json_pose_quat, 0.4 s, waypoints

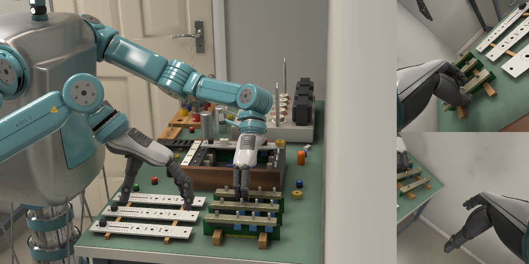R 450 -371 205, 0 0 -100, 100 0 0, 96, tips 15 -12 123, 21 106 124, 4 106 125. L 558 -46 58, 0 0 -100, 0 100 0, 32, tips 15 -24 124, 24 -70 125, 7 -70 125. Base. Camera 733 -1155 643, -23 91 -36, 97 22 -6
{"right": {"position": [0.450, -0.371, 0.205], "rotation": [0.000, 0.707, 0.707, 0.000], "gripper": 0.096, "thumb": [0.015, -0.012, 0.123], "index": [0.021, 0.106, 0.124], "middle": [0.004, 0.106, 0.125]}, "left": {"position": [0.558, -0.046, 0.058], "rotation": [0.000, -0.001, -1.000, 0.000], "gripper": 0.032, "thumb": [0.015, -0.024, 0.124], "index": [0.024, -0.070, 0.125], "middle": [0.007, -0.070, 0.125]}, "base": [0.000, 0.000, 0.000]}

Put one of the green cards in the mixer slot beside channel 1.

{"left": {"gripper": 0.016, "thumb": [0.015, -0.031, 0.124], "index": [0.024, -0.061, 0.125], "middle": [0.007, -0.061, 0.125]}}
